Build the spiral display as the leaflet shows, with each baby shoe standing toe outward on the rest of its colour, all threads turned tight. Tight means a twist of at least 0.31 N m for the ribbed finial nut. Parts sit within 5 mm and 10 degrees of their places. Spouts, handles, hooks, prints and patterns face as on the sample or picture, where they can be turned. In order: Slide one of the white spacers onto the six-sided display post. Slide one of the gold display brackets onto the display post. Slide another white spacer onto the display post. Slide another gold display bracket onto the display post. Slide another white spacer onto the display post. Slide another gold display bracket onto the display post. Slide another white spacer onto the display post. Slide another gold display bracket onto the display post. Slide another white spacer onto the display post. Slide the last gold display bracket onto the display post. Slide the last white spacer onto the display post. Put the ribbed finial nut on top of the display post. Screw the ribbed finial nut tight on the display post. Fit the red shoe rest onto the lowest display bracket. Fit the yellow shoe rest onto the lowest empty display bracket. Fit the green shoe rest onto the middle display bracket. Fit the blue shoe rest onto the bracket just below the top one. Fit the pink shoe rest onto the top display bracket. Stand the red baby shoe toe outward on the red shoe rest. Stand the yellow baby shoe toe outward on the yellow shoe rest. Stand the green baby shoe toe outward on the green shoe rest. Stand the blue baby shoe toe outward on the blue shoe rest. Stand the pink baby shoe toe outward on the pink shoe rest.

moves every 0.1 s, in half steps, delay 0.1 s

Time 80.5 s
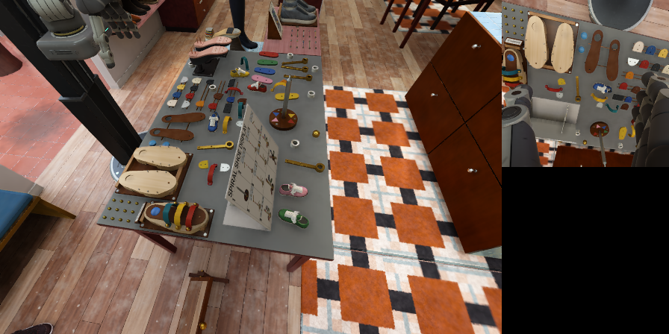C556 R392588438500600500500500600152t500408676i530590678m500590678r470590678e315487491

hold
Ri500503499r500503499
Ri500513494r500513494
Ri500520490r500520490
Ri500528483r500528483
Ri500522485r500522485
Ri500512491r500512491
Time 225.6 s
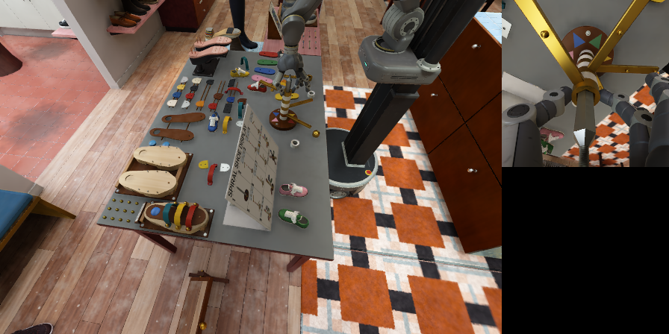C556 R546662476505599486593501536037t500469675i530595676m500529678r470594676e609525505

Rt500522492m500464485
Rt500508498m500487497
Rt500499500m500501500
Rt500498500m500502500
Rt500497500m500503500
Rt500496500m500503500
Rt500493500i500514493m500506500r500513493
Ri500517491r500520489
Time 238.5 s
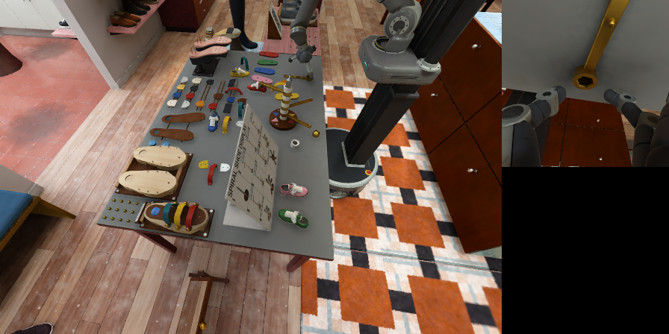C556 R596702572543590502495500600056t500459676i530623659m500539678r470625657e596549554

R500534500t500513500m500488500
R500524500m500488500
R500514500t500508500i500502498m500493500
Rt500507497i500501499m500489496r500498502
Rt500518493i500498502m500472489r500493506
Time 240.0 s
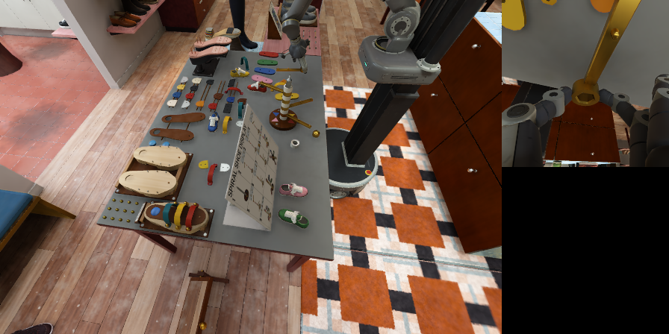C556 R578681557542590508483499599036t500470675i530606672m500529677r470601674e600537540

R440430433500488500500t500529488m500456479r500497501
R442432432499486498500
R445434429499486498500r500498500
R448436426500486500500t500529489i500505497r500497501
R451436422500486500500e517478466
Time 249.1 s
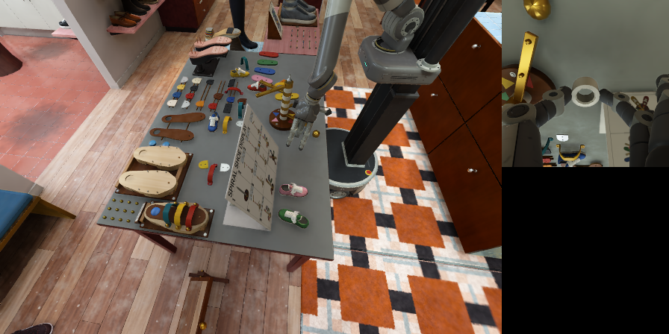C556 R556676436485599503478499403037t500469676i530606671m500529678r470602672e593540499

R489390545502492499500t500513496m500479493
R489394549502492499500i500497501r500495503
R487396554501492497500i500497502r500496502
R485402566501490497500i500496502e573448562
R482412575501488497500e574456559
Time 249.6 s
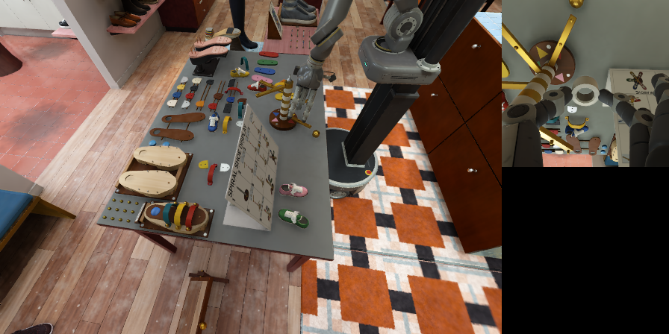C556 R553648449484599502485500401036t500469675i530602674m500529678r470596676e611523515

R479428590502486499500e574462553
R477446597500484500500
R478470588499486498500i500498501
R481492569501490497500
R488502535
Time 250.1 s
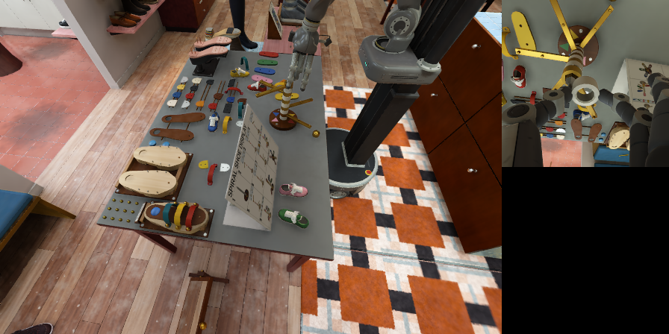C556 R547633474485599500500499400036t500469675i530597676m500529678r470595676e624518527

hold
R500502500
hold
hold
hold
R496512501496500501500
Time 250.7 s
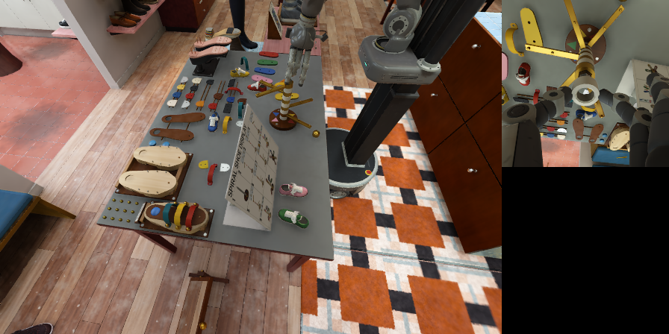C556 R546633475485599500500500400036t500469675i530596676m500529678r470595676e624518527

R495520504494500500500
R497528503
R498534501497500499500
R499536498
R498534501
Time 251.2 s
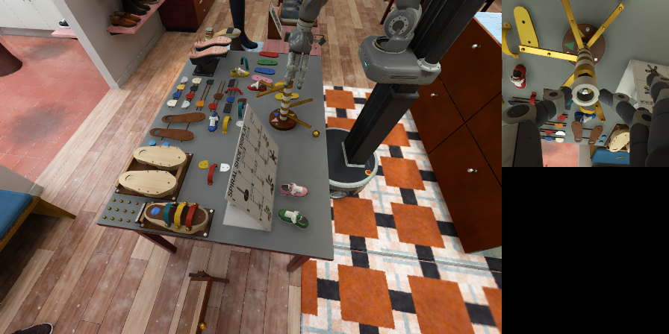C556 R546639476486599497500497400036t500469675i530596676m500529678r470595676e620520530

R500528500
R500520500
hold
hold
Rt500510497m500484495
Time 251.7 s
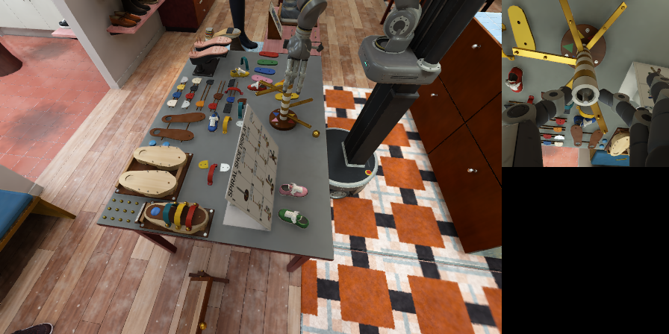C556 R546644476486599497500496400038t500468675i530596676m500529678r470595676e618521530

Rt500503499m500495499
Rt500499500m500501500
Rt500498500m500502500
Rt500497500m500503500
Rt500496500m500503500
Rt500494500i500514492m500506500r500514493
Ri500517490m500505500r500520489
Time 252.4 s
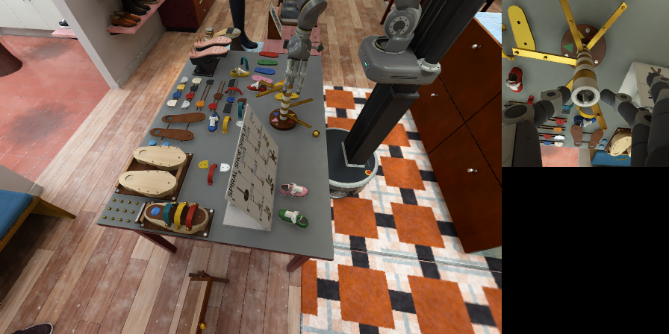C556 R546644476486599497500497400048t500463676i530603673m500535678r470602673e618521530

Ri500516490m500503500r500520488
Ri500515489r500515489
R500500500i500512490r500511491
R503478497500498500500i500509492
R509460490i500505496
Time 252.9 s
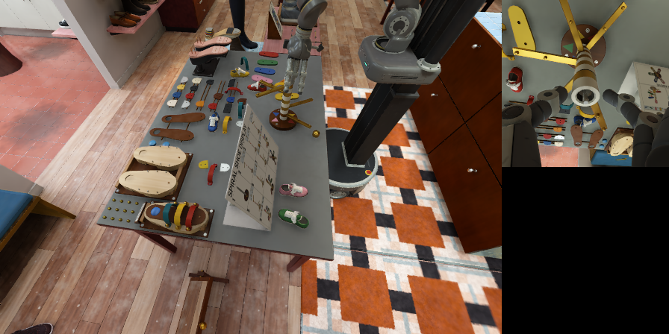C556 R546642475486599497501497400052t500461675i530622659m500537678r470622659e619521530

R534468470501494497500i500503498r500502498
R557492448502488493500m500499500
R566528438503486492500r500501499
R568558442503486492500
R565578452502488493500
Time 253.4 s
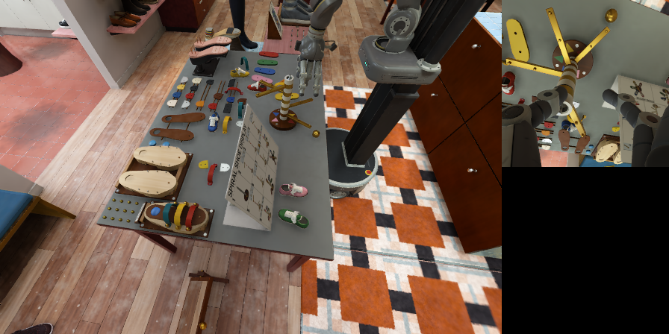C556 R563646461492600498512499401052t500461675i530625657m500536678r470624657e620519524

R561586457502490493500e457522482
R557592463502490495500e451528478
R554596467500490496500e451528467
R552598469500490496500e451530461
R549598473500490496500
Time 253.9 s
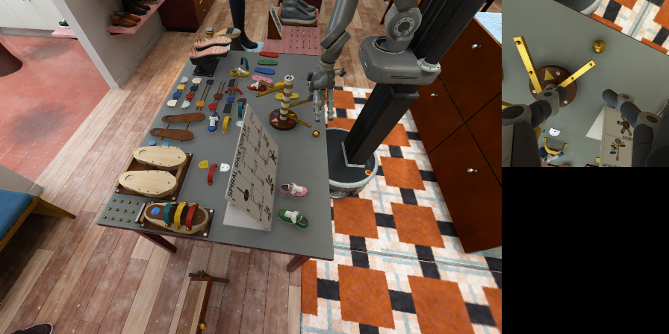C556 R577669453497600499520500402052t500461675i530625657m500536678r470624657e604529514

R546600476501492497500
R542598480501492497500
R535584485501494497500
R524564489
R513534495498498501500
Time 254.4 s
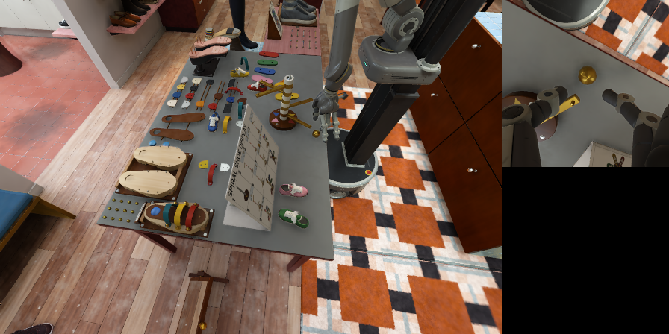C556 R587693448500600501526501403052t500461675i530625657m500536678r470624657e591541498

hold
hold
R500502500500500500500
R500504500
hold
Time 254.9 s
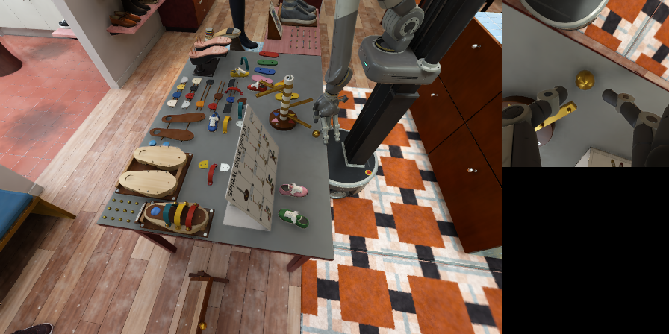C556 R588694447499600500526500404052t500461675i530625657m500536678r470624657e591542497

hold
R500528500
R500552500
R499554498
R500544500500500500500e486522492
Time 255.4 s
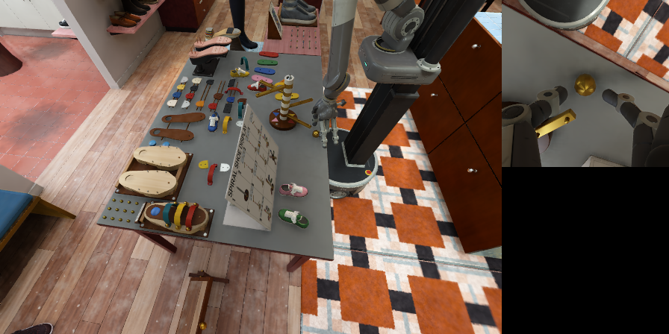C556 R587703447500600501527501404052t500461675i530625657m500536678r470624657e588547492

R503534501e489514500
R500524500t500504500m500496500e497502499
R499514498t500511500m500488500e504494500
Rt500511500m500488500e507490506
Rt500511500m500489500
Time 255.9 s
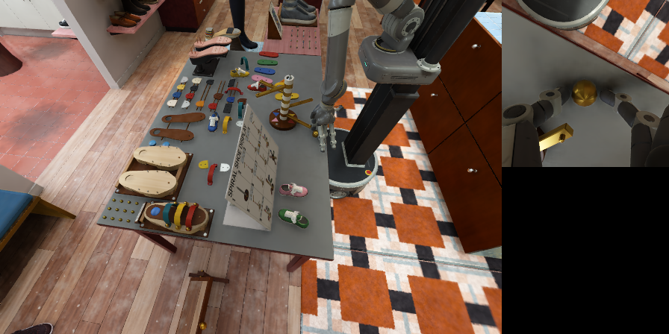C556 R587707447500600500526500404036t500468676i530625657m500528678r470624657e585552490

Rt500501500m500498499r500499501
Rt500504498i500497503m500490496r500495504
Rt500509496i500493506m500482493r500493506
R501500502t500512496i500491507m500481493r500492506
R501474502t500514496i500492506m500481494r500492506
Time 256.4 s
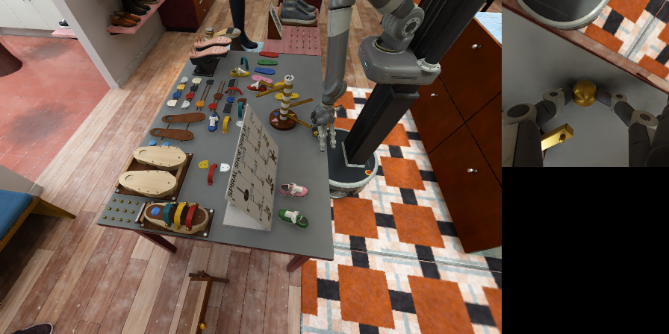C556 R587706448500600500526501404032t500470675i530617663m500525677r470617663e585551491

R498444501i500492506r500492506
R493412503500496500500i500492505r500492505
R488392507499490498500i500492505m500480493r500492505
R480384510499484498500i500492505r500492505
R475386512502480499500i500492505r500492505
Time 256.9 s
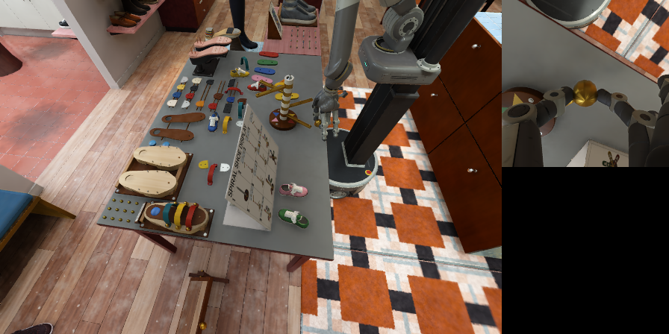C556 R584681449500600500533500406032t500470675i530607670m500526678r470606670e596535506

R467390515502476499500i500492505r500492504e560446578
R460394519499470498500i500494503r500491504
R450400526499464498500
R447408529502460499500
R440416534502456499500i500497501r500498501
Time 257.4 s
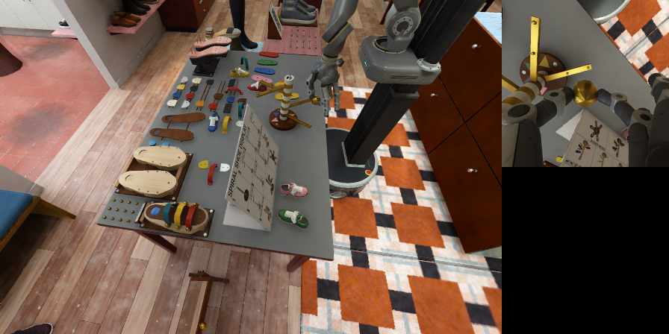C556 R571649456499600500564500423032t500470675i530598675m500526678r470595675e610525524

R436426540502450499500
R434440545502446499500
R431450548500446500500
R430462552500444500500
R433472555502444499500
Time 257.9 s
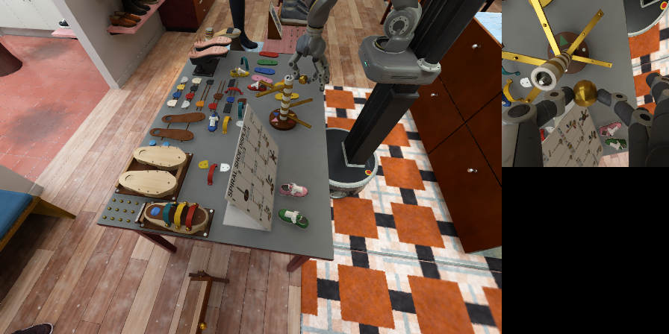C556 R553634469500600500594500466032t500470675i530596676m500526678r470594676e613526536

R446484549502454499500e491518533
R460492535500466500500
R479498519501480502500
R494502507
hold
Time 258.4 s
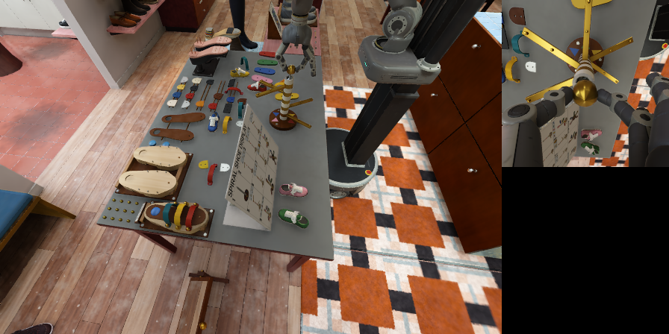C556 R546632476500600500599500488032t500470675i530596676m500526678r470594676e610530542

hold
R500512500
R500520500
R500522500
R498522501
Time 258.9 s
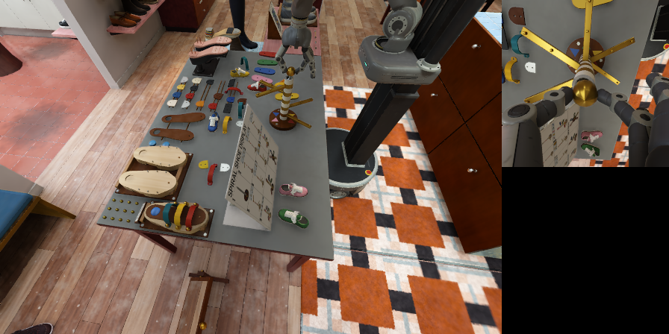C556 R546635475500600500599500487032t500470675i530596676m500526678r470594676e609531542

R500518500
R500516500
R500514500
R500510500
R501506502
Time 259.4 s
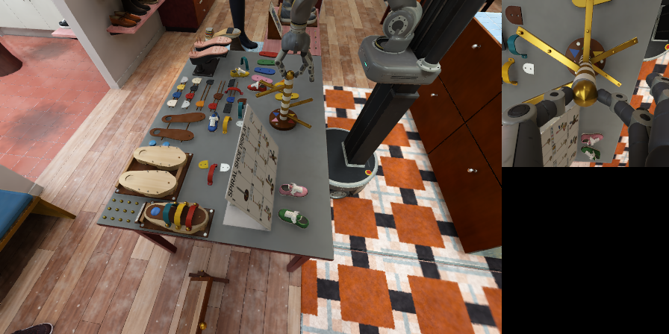C556 R546639475500600500599500488032t500471675i530596676m500526677r470594676e607532542

hold
hold
R500506500499544498500t500519494m500471489r500502500e527466458
R500504500500588500500t500523492m500465485r500501500e539450434
R499502496501602502500t500524491m500465485
R499502498500604500500t500523491i500499500
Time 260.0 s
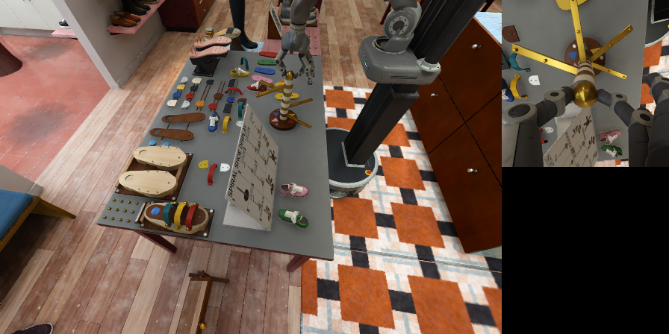C556 R546639475500600501579500439030t500471675i530596676m500525677r470596676e611526532

R499502498498604501500t500523492m500467486r500499500
R499502498501602502500
R499502498501602502500t500522492m500468487
R497502499500602500500
R497502499500600500500
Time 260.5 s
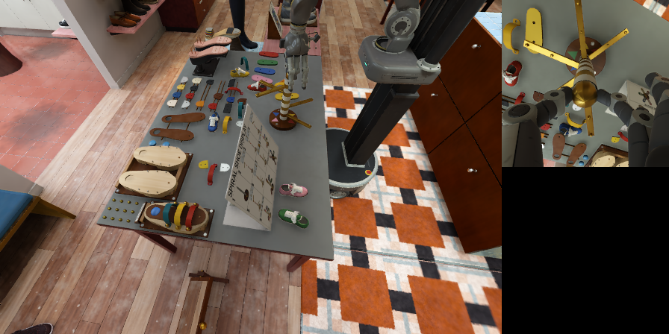C556 R546639475500600500492500400030t500471675i530594676m500525677r470595676e615522524

R498502501500602500500
R498504501500602500500t500521492m500470487
R498504501501602502500
R500502500501602502500
R500502500500602500500e513492484
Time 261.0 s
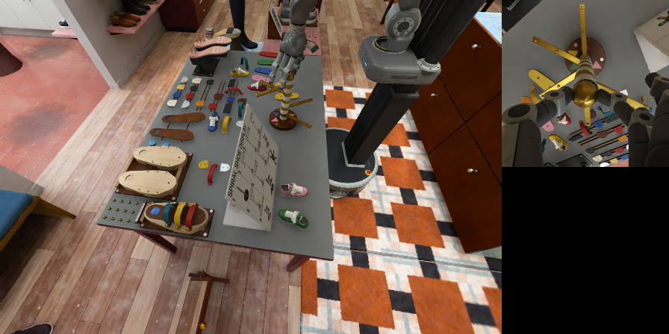C556 R546639475500600500417500444031t500471675i530595676m500525677r470595676e618519517

R498504501500602500500
R500502500500602500500
R500502500500602500500
R500504500500602500500
R500502500500600500500
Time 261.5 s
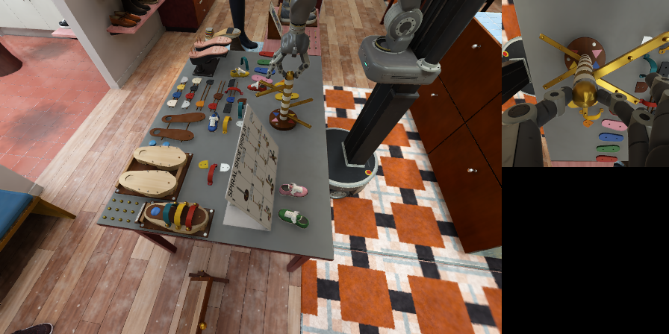C556 R545639476500600500408500539031t500471675i530595676m500525677r470595676e620518512

R500502500500600500500
R500502500501602502500
R502502499501602502500
R502502499500602500500
R500502500498602501500
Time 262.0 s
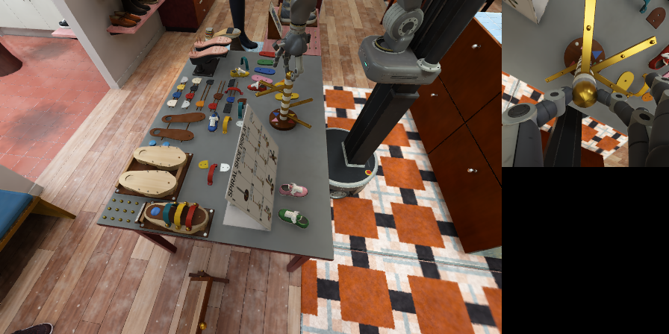C556 R546639476500600501481499598030t500471675i530595676m500525677r470595676e622518507

R500502500500602500500e512494493
R502502499500602500500
R502504499500602500500t500520493m500471489
R501502497500602500500t500509497m500487496
R501502497500602500500t500499500m500500501
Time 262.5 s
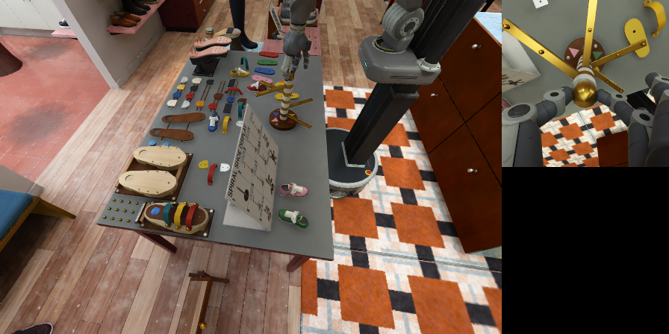C556 R546639476500600500572500569031t500471675i530595676m500525677r470595676e623517503

R499504498500574500500t500498500m500501500
R500504500501532502500t500497500m500502500
Rt500497500m500502499
Ri500502499m500502499r500502499
R500502500t500499500
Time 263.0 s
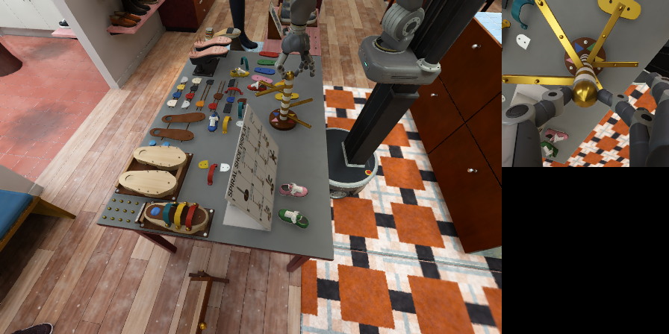C556 R546640476500600500595500532037t500467675i530595676m500528677r470595676e623517501

R500502500500472500500i500513493m500502500r500514493
R500500500500430500500i500520489m500502501r500517491
R499500503499404498500t500499501i500518490m500502501r500520488
R499502503499398498500i500514491r500515489
R500504500500398500500i500511492r500512491
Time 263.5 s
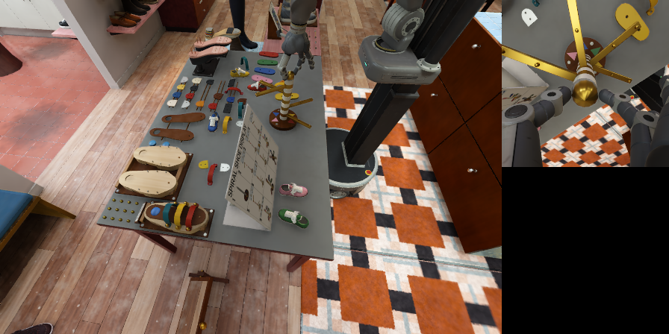C556 R546639476500600500564500577041t500466676i530615665m500531678r470615665e623517504

R500502500500398500500i500508493m500501500e504498522
R500502500500398500500r500504496
R499502503500398500500i500503497
R500502500500398500500i500505496r500501499
R499502498500400500500r500503497
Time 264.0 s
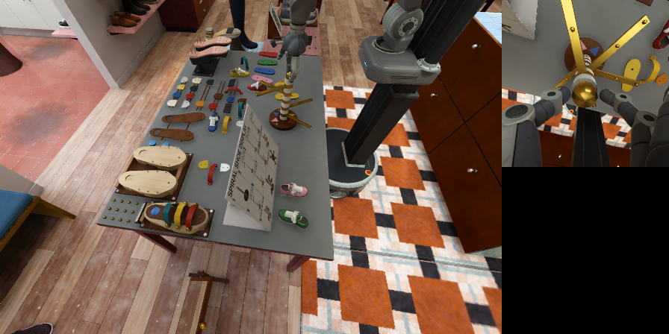C556 R546639476500600500461499592043t500466676i530622660m500532678r470620661e621518508

R498504501499400498500r500503497
R498504501499398498500i500501499r500505496
R499502498500398500500r500503497e500498522
R501502497500398500500
R500502500500400500500r500504496
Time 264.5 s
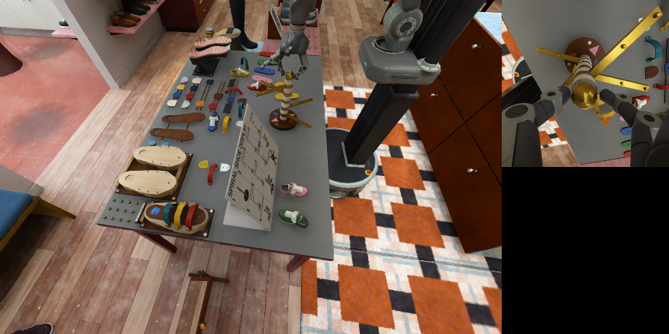C556 R545639475500600500402500518043t500466676i530625656m500532678r470620661e619519514

R500502500500398500500
R502502499500398500500r500505496
R502504499500400500500r500505496
R500504500500398500500
R500502500502398499500r500501499e497506527
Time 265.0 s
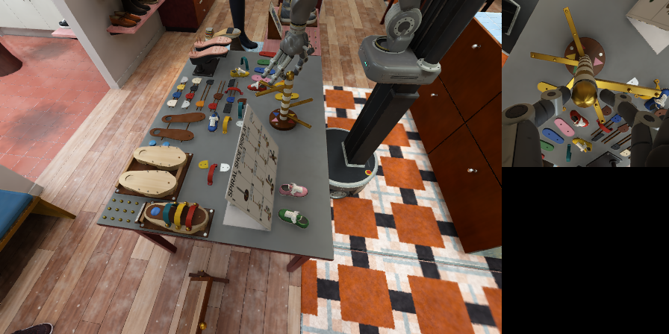C556 R546639475500600500424500435043t500466676i530625656m500532678r470624658e617520519

R500502500502400499500r500501499
R500502500500400500500
R502502499499398498500
R502504499499398498500r500502498
R498504501500398500500
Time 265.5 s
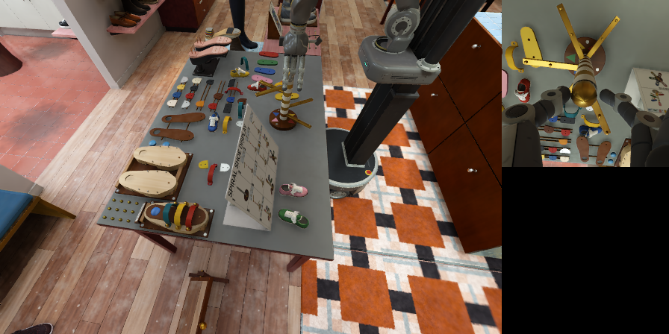C556 R546639475500600500523500403043t500466676i530625656m500532678r470623658e614523526

R501504502500400500500
R503502501500400500500
R501502502500398500500e494510530
R498502501500398500500
R498504501500400500500t500506500m500495500r500502498e491514531
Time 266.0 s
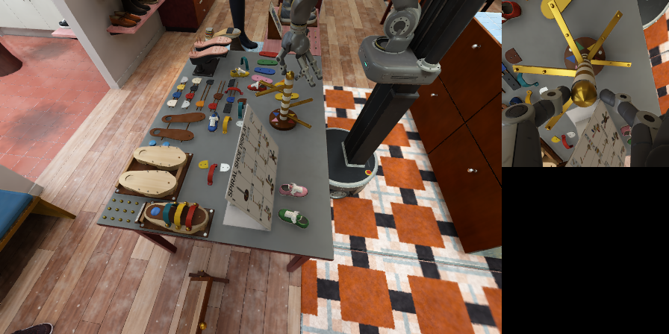C556 R546639475500600500594500466043t500466676i530625657m500532678r470623659e611527534

R502504499500400500500e480534553
R501502502500408500500t500506500m500495500e471550569
R499502503500448500500t500502499m500499500e483534545
R500502500500484500500t500509497i500497503m500488496r500501499
Rt500517494i500493506m500475491r500498502
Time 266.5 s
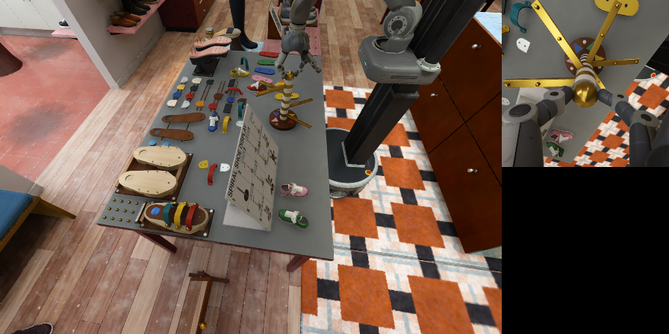C556 R546639476500600500596500528034t500470676i530625657m500527678r470622660e605536546

Rt500517494i500493506m500476491r500493505
R500502500500512500500t500519493i500492506m500474489r500491507
R502502499500548500500t500513496i500492506m500482494r500491507
R501502497500582500500t500509497i500492506m500488496r500495503e525462465
R501502497500596500500t500511497i500492505m500485495
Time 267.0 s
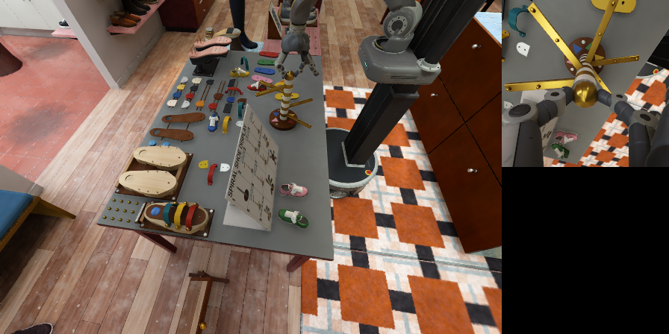C556 R546640476500600500600500504031t500471675i530614666m500526677r470609669e606533542

R501502497501600502500t500514496i500492505m500480493
R501502497500602500500t500518494i500492505m500474490r500496502
R499502498500602500500t500521493i500492505m500470488r500494504
R499502498500602500500t500522492i500493504m500469487r500493504
R499502498500600500500m500470487
